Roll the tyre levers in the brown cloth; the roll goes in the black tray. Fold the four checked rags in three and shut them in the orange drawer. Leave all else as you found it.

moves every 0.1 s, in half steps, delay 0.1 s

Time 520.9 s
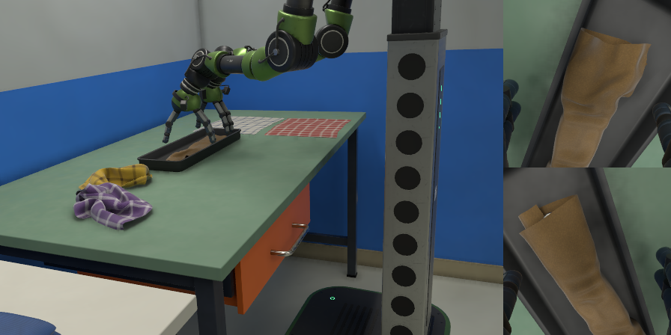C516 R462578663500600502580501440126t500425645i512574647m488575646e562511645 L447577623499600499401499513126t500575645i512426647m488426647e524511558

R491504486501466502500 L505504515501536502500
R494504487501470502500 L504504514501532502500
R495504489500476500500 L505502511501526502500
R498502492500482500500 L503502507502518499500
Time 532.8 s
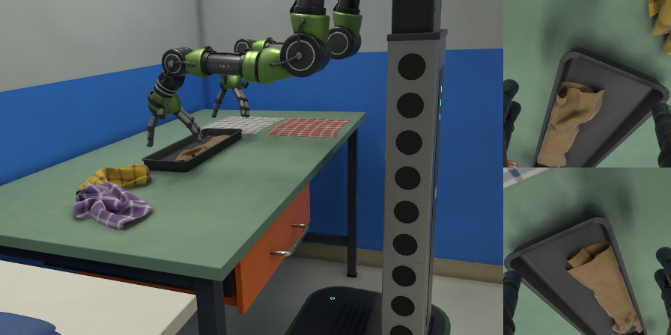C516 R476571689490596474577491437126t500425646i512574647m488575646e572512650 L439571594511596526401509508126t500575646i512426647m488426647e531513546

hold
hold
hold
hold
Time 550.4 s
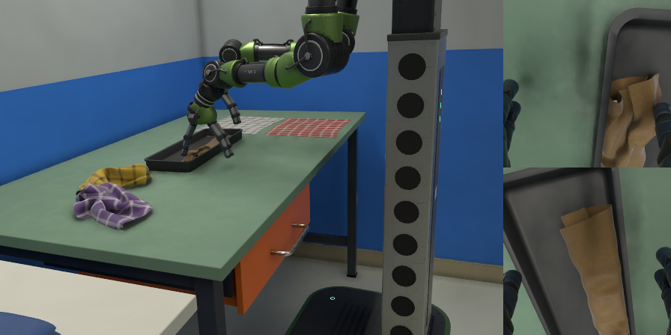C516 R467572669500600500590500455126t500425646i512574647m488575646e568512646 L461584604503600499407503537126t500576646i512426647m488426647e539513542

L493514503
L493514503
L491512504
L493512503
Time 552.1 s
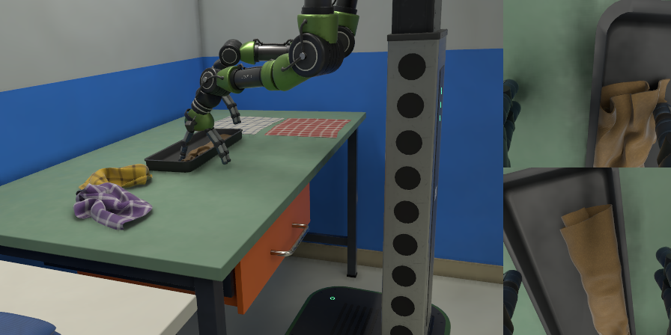C516 R467572669500600500590500455126t500425646i512574647m488575646e568512646 L458589605503600499407503537126t500576646i512426647m488426647e537513544

L502504499
L502506499
hold
hold
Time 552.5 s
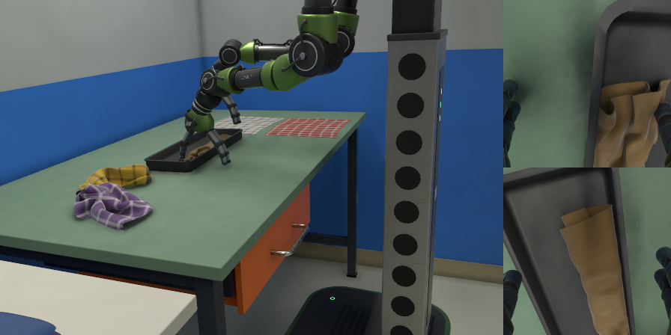C516 R467572669500600500590500455126t500425646i512574647m488575646e567512646 L458590605503600499407503537126t500576644i512426646m488426647e537513544

L502498499500500500500t500499501
hold
Lt500498501
Lt500498501
hold
L502500499
hold
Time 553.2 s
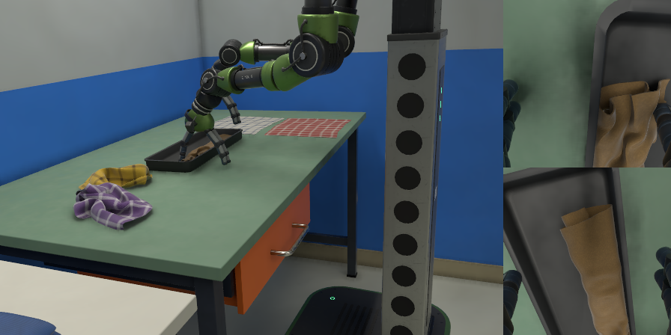C516 R467572669500600500590500455126t500425646i512574647m488575646e567512646 L458589605502600499407503537126t500575645i512426646m488426647e537513544

Lt500499501
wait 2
L498500501
L495502503
L489502505
L487502506t500499501
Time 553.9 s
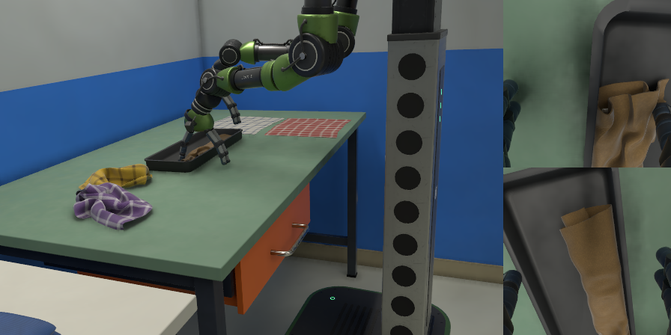C516 R467572669500600500590500455126t500425646i512574647m488575646e567512646 L457589605502600499407502537126t500575646i512426646m488426647e537513544

L486502507
L486500509
L486500509t500498500
L486502507
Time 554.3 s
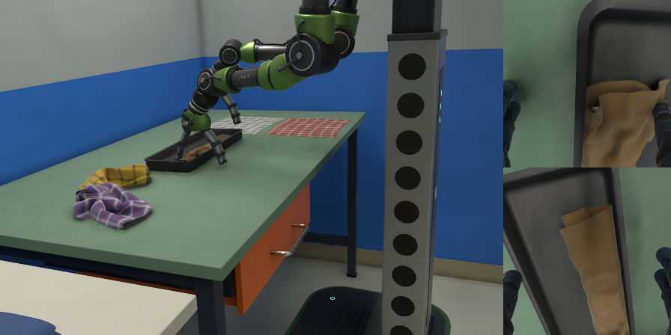C516 R467572669500600500590500455126t500425646i512574647m488575646e567512646 L455589607502600499407502537126t500575646i512426646m488426647e535513546

L486502507
L486502507
L486500507t500501500
L486500507
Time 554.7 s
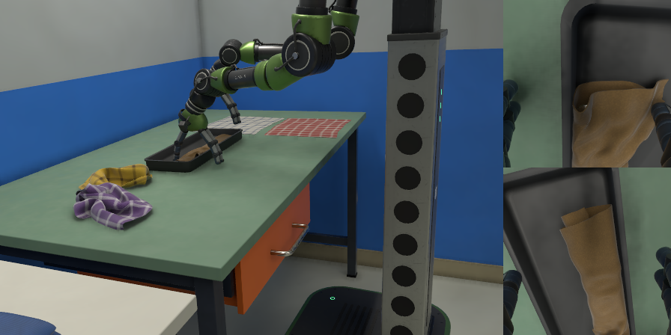C516 R467572669500600500590500455126t500425646i512574647m488575646e567512646 L453589608502600499407502537126t500574646i512426646m488426647e533513547

L486502507
L486500507
L486500507
L486500507
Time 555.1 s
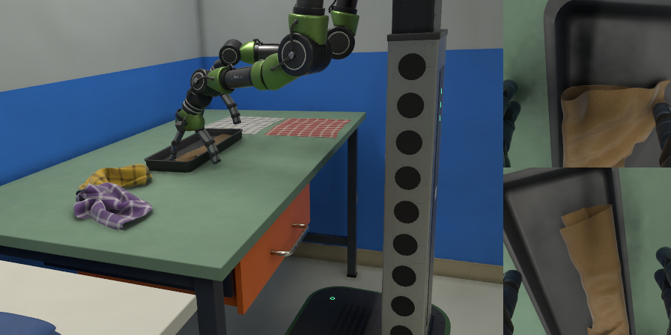C516 R467572669500600500590500455126t500425646i512574647m488575646e567512646 L450589609502600499407502537126t500575646i512426646m488426647e530513550

L489502505t500500499
L493502503
hold
hold
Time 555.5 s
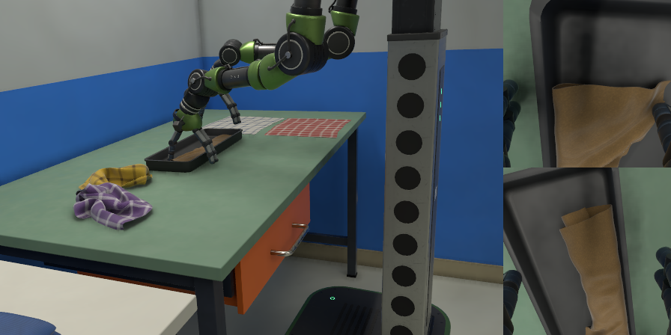C516 R467572669500600500590500455126t500425646i512574647m488575646e567512646 L448590610502600499407502537126t500575645i512426646m488426647e529513550

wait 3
L502498499t500490501i500509501m500509500
L502496499t500487501i500513501m500512500
L502490499t500487500i500512500m500510499
L502486499t500488500i500510499m500509499
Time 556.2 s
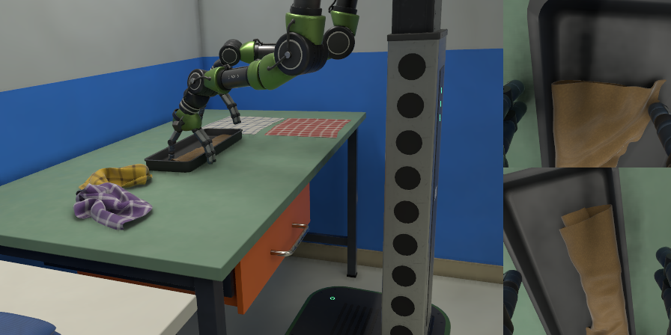C516 R467572669500600500590500455126t500425646i512574647m488575646e568512646 L448589610502600499407502537116t500568646i512434647m488434648e528513551

L500478500t500488500i500510499m500510499
L500474500t500488500i500511500m500511500
L502472499t500488500i500512500m500512500
L502470499t500488500i500512500m500512500
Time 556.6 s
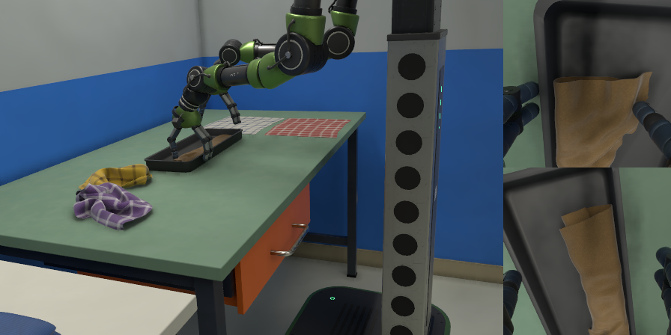C516 R467572669500600500590500455126t500425646i512574647m488575646e568512646 L448587610503600499407503537088t500552646i512448647m488447646e529513550

L502470499t500488500i500512500m500512500
L500470500t500488500i500507500m500512500
L495472503t500488500i500497500m500512500
L489476505t500488500m500512500
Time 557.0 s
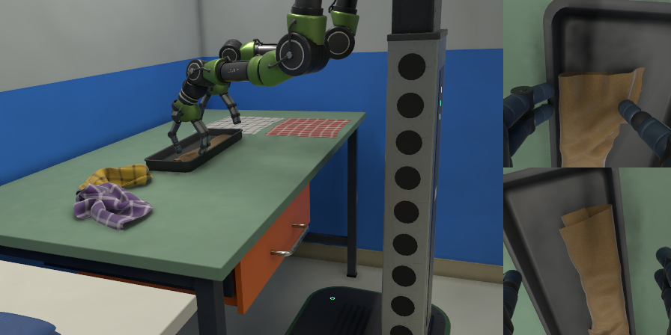C516 R467572669500600500590500455126t500425646i512574647m488575646e568512646 L448581610503600499407503537057t500536646i512461647m488463647e529513550

L482482509501500502500t500488500i500495500m500512500
L477488508t500489500m500512500
L476494509t500495500m500510500
L476498509501498502500t500496500m500505500
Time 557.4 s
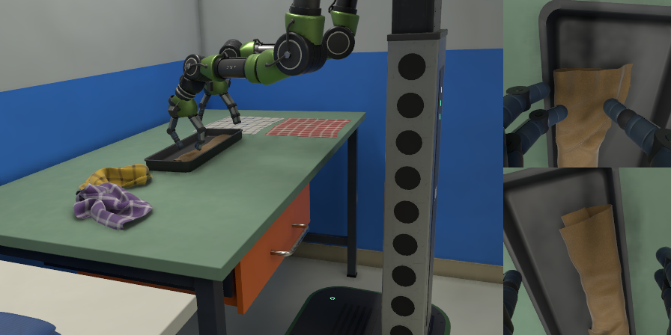C516 R467572669500600500590500455126t500425646i512574647m488575646e568512646 L446579611502600499407502537040t500523646i512456647m488475647e528512551

L476502509t500497499i500503500m500502499
L475504512t500488495i500510499m500507497
L476508509499500503500t500499500i500507500m500502500
L477510508i500512500m500500501
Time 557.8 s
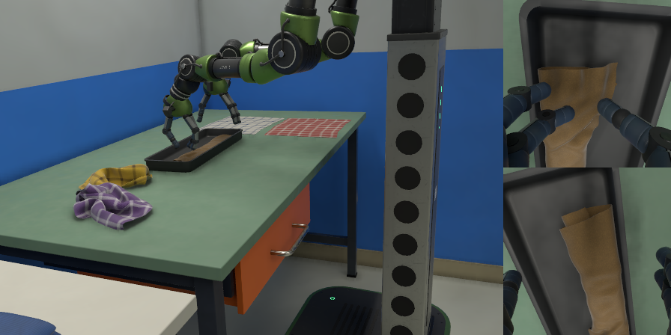C516 R467572669500600500590500455126t500425646i512574647m488575646e568512646 L441579613502600500407502536029t500517644i512459647m488482646e524512554

L481510507i500512500
L486510507i500512500
L489506505t500501500i500512500
L495504503t500495498i500503499m500504499
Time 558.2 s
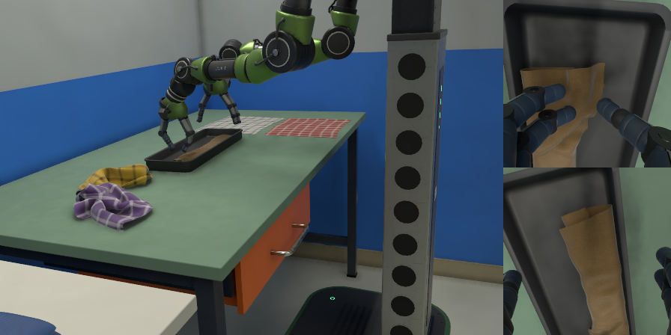C516 R467572669500600500590500455126t500425646i512574647m488575646e568512646 L438581614501600499407501537024t500518645i512472646m488482646e521511556

Lt500487495i500507498m500511497
Lt500501500i500502500m500499500
Lt500506502i500504501
hold
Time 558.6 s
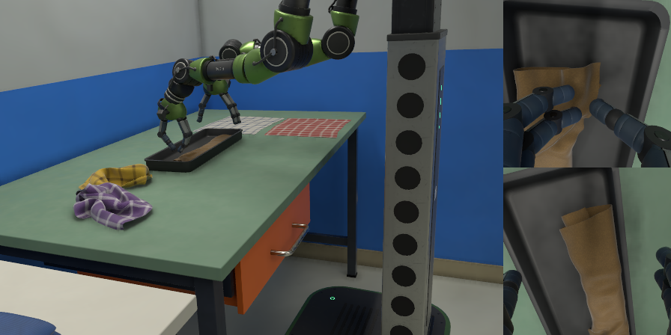C516 R467572669500600500590500455126t500425646i512574647m488575646e568512646 L437582615501600499407501537010t500511643i512480645m488488645e520511557

hold
L505504497t500499500i500503500m500501500
L511506495t500497499i500502499
L516510492t500499500i500502500
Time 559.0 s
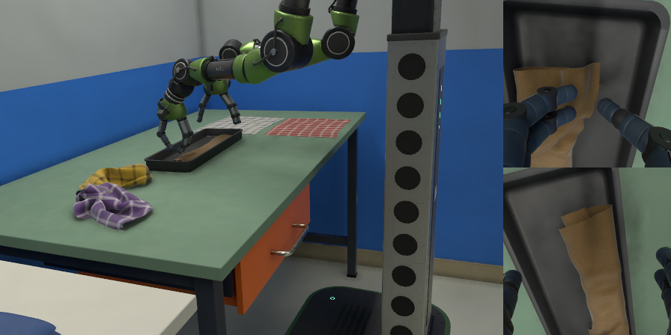C516 R467572669500600500590500455126t500425646i512574647m488575646e568512646 L437582615501600499407501536018t500518645i512483647m488483646e521511556

L516510492t500496499i500503499m500503499
L513512494t500501500i500499500m500499500
L507514497t500497499i500502499m500502499
L503516496t500502501i500499501m500499501
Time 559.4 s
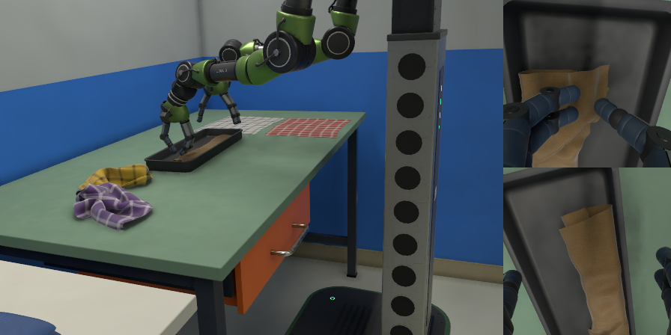C516 R467572669500600500590500455126t500425646i512574647m488575646e568512646 L439584614501600499407501537014t500516644i512485646m488485646e522511555

L497518499t500501501
L494516501
L491514504
L491514504
